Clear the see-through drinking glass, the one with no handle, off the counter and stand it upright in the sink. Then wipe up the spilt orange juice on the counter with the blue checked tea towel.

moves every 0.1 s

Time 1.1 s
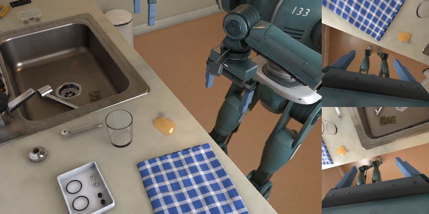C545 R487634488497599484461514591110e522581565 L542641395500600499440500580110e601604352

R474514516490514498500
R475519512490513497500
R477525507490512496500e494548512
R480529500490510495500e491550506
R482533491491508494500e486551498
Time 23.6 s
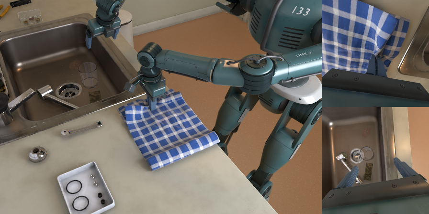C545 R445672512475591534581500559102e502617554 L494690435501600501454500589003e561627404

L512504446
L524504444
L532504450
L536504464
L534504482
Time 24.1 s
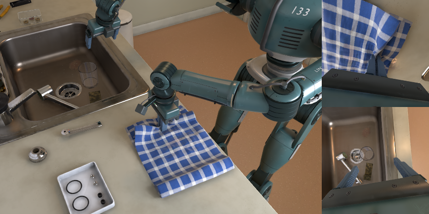C545 R445672512475591534581500558102e502617554 L504690412499600501454499589003e572627378

L526504503
L515504522
L502504540
L489504550
L477504552
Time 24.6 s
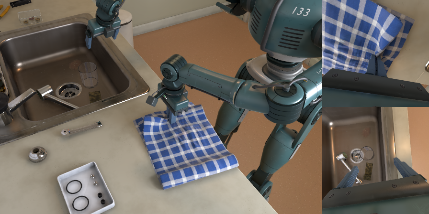C545 R445672511475591534581500559102e502617554 L509690424500600500454500589003e570628381

L469504547
L466504533
L467504517
R499501500 L475504494
L485504476
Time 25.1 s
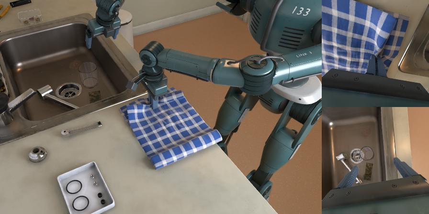C545 R445672512475591534581500558102e502617554 L495690437501600500454500589003e561627404

L499504457
L510504445
L517504442
L519504445
L519504447
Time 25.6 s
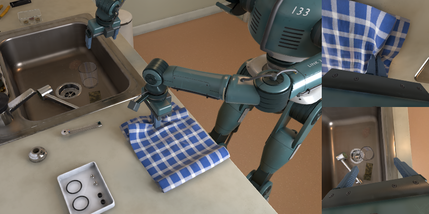C545 R445672512475591534581500558102e502617554 L498690414500600501454499589003e568627385

L519504446
L520504446
L520504447
L520504447
L519504448
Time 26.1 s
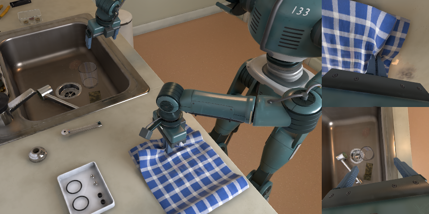C545 R445672512475591534581500558102e502617554 L507691388500600501454499589003e579626368

L517504453
L515504459
L512504469499499500500
L509504477
L505504487
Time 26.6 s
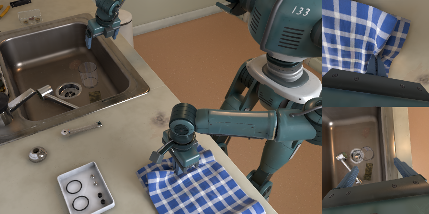C545 R445672512475591534581500558102e502617554 L513691371499600501453499588003e587626361

L503504493
hold
hold
hold
hold
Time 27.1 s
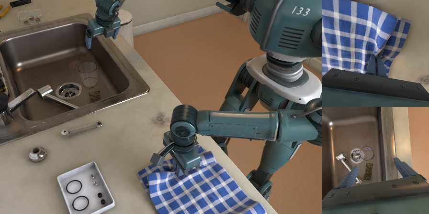C545 R445672512475591534581500558102e502617554 L513691371499600501453499588003e588626361

L502503496
L502502496499500499511
L502501496
L502500497500500499521
L501498498
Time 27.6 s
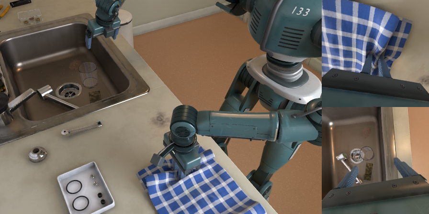C545 R445672511475591534581500558102e502617554 L514690370500600500453500588023e588626361

L500496498500500500518
L500493498
L503483495500500500516
L506467491
L507457488500501500513
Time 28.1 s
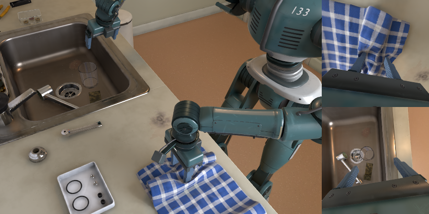C545 R444672511475591534581500558102e502617554 L515683368500600501453500588053e589622359

L507456487
L506465490500500500504
L504477493
L502488496
hold
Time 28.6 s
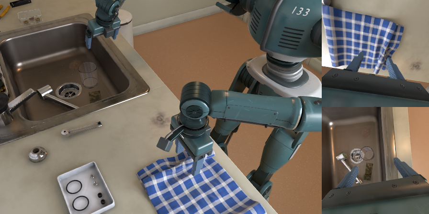C545 R445672511475591534581500558102e502617554 L517667363500600500453500588066e592614356

hold
hold
hold
hold
hold
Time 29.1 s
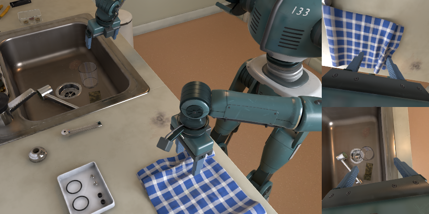C545 R444672511475591534581500558102e502617554 L517667363500600500453500588066e592614356

hold
hold
hold
hold
hold
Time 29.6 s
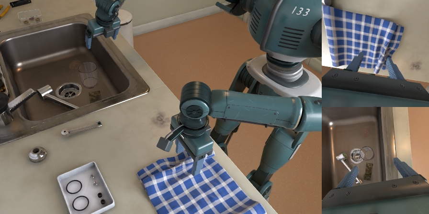C545 R444672511475591534581500558102e502617554 L517667363500600500453500588066e592614356

hold
hold
hold
hold
hold
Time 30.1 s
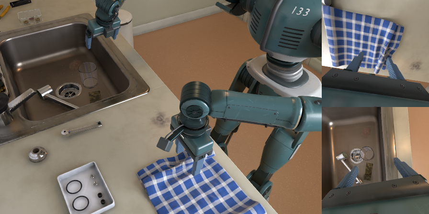C545 R444672511475591534581500558102e502617554 L517667363500600500453500588066e592614356

done
